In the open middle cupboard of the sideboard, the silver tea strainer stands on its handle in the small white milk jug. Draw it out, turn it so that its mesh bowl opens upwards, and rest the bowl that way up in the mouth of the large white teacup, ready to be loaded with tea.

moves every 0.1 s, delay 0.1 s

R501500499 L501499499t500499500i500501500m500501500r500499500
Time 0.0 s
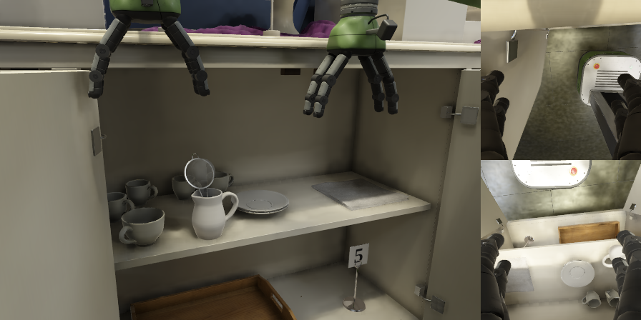C514 R546515407500600500404500471126t518426647i518574647m482574647r482426647e614467374 L465504379500600500596500529126t518574647i518426647m482426647r482574647e529458340

R497498499502500501500t500506500i500494500m500494500r500506500 L502500497502501498500t500494500i500506500m500506500r500494500
R491496499504499502500t500512500i500489500m500489500r500511500 L503501493504503495500t500488500i500512500m500512500r500488500
R485493498507498504500t500511500i500489500m500489500r500511500 L503501489506505492500t500489500i500512500m500512500r500488500
R481492497509498505500t500509499i500489499m500489499r500511499 L504501486508506490500t500491500i500511500m500511500r500489500
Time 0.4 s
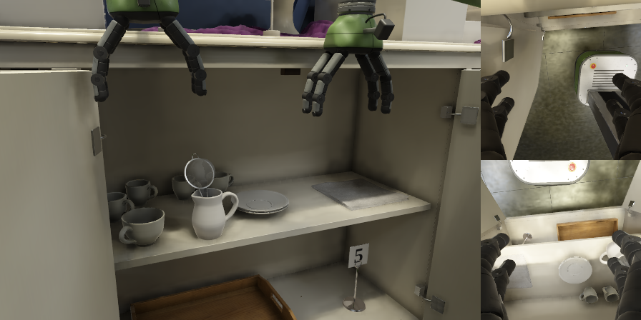C514 R543513407497600505405499469111t518437647i518564647m482564647r482436647e613468373 L466505377507600505596493526110t518563647i518437647m482437647r482563647e529457340

R477491497510498506500t500506500i500489500m500489500r500511500 L504504484509507489500t500494500i500511500m500511500r500489500
R474490497511497506500t500505500i500489500m500489500r500511500 L505507484509509489500t500495500i500511500m500511500r500489500
R473489497512497506500t500506500i500490500m500490500r500510500 L505514487507511491500t500495500i500511500m500511500r500489500
R472488498513497507500t500507500i500496500m500496500r500504500 L506522490504513494500t500493500i500511500m500511500r500489500
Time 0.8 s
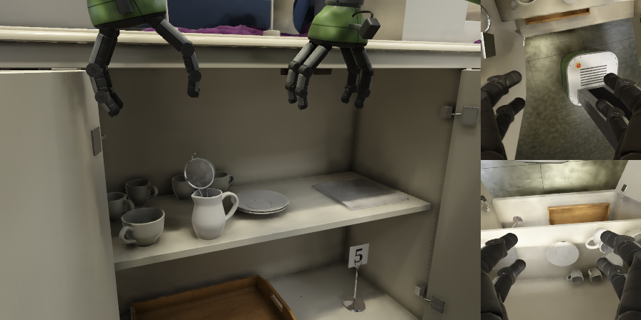C514 R532509406489597521406497465091t518444647i518551647m482551647r482449647e610468373 L468508372523596515596476511090t518556647i518449647m482449647r482551647e527456341

R473489498513497507500t500508500i500496500m500496500r500504500 L507532493501515498500t500492500i500511500m500511500r500489500
R473490497512497507500t500500501i500494500m500494500r500506500 L507538495499517501500t500491500i500512500m500512500r500488500
R474490497512497507500t500510500i500477498m500477498r500523498 L508543497498518503500t500491500i500512500m500512500r500488500
R476490497511497506500t500501500i500499500m500499500r500501500 L508544498498518504500t500491500i500512500m500512500r500488500
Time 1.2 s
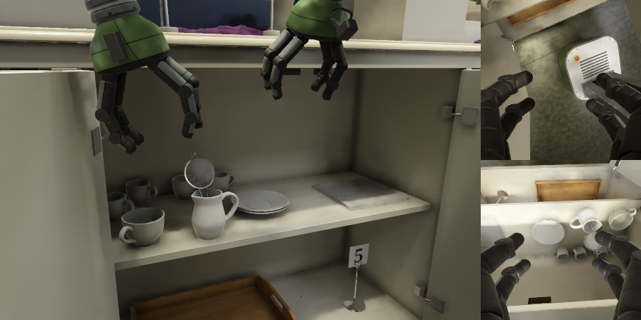C514 R520505406479591537408495461076t518450647i518542647m482542647r482458647e606468372 L470524369527596509596474489067t518546647i518463647m482463647r482537647e527463340

R478491498510497506500t500508499i500495500m500495500r500505500 L507541498498516504500t500492500i500512500m500512500r500488500
R483493499508498505500t500498499i500512500m500512500r500488500 L506535498499514503500t500490500i500512500m500512500r500488500
R488495499506499504500 L505526498499511502500t500488500i500513500m500513500r500487500
R493496499504499502500t500497500i500507500m500507500r500493500 L504517499499508502500t500488500i500506500m500506500r500494500
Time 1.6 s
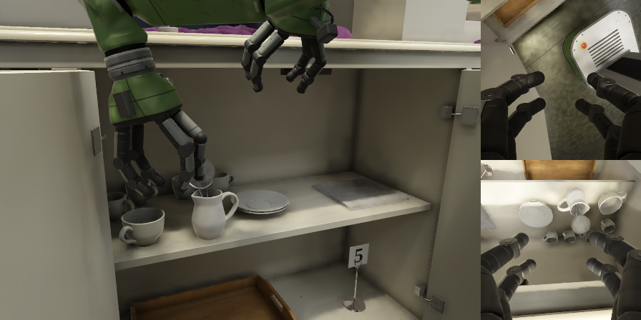C514 R511502406472584547410494458075t518454646i518544647m482544647r482456647e603468371 L473539368525597501592477469041t518534647i518477647m482477647r482523647e529468340

R496498499503499501500 L503509499500504502500t500487500i500506500m500506500r500494500
Lt500487500
Lt500492497i500514495m500514495r500486495
Lt500498500i500502500m500502500r500498500
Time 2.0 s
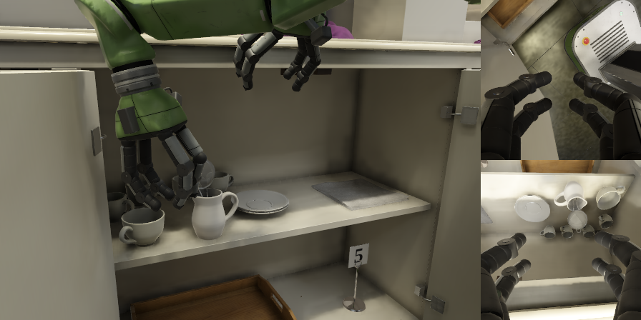C514 R510501406471583549410494457079t518452647i518547647m482547647r482453647e603468371 L473541368523597500592478466018t518518647i518484646m482484646r482516646e530468340

Lt500496498i500505498m500505498r500495498
Lt500499501i500495502m500495502r500505502
hold
R502499499
L502499500
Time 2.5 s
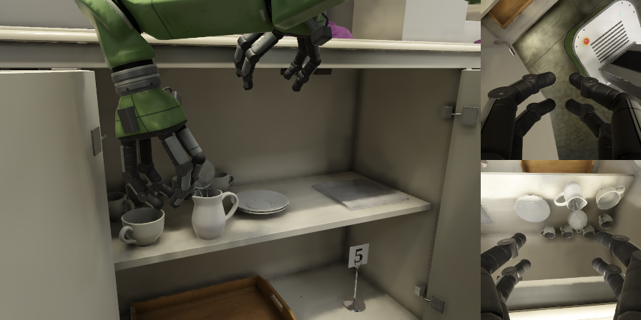C514 R510501406471583548410494457079t518452647i518547647m482547647r482453647e603468371 L473541368523597500592478466017t518517646i518484646m482484646r482516646e530468340

hold
R502499500 L501499500
hold
R501500500 Le500503500
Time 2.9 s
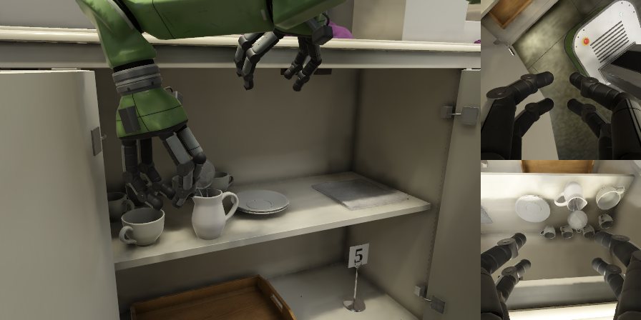C514 R511501406471583548410494457079t518452647i518547647m482547647r482453647e603468371 L473541368523597500592478466017t518517646i518484647m482484647r482516647e530468340

R501503500 L501502500
R501508499e501507500 L501508500e500511500
R501514499e501513500 L501514500e500516500
R501520500e500521500 L502520499e500522500
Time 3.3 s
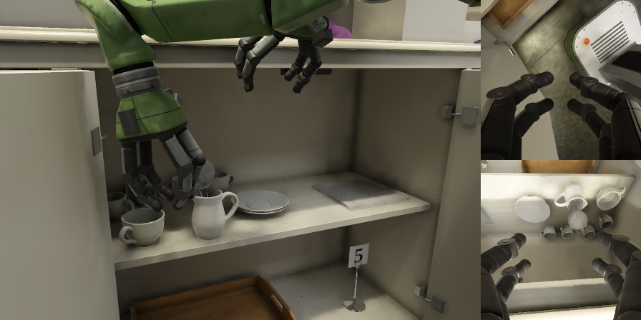C514 R511504405471583548410494457079t518452647i518547647m482547647r482453647e603471370 L473544368523597500592478466017t518517646i518484647m482484647r482516647e530472340

R501523500e500524500 L501523499e500524500
R501528500e501525500 L501528499e499526500
R501528499e502525500 L501528500e499525500
R501525500e501524500 L501525500e500524500
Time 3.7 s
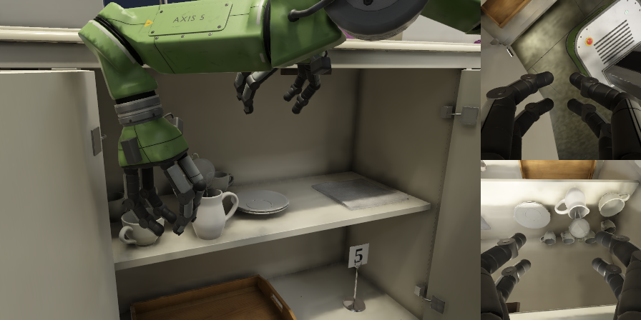C514 R510515406472583548410494457079t518452647i518547647m482547647r482453647e603482370 L473555368523597500592478466017t518517646i518484647m482484647r482516647e530483340

R501523500e501524500 L501523500e500524500
R502523500e500524500 L501522500e500524500
R502523499e500524500 L501522500e500524500
R501523499e500524500 L500523500e499524500
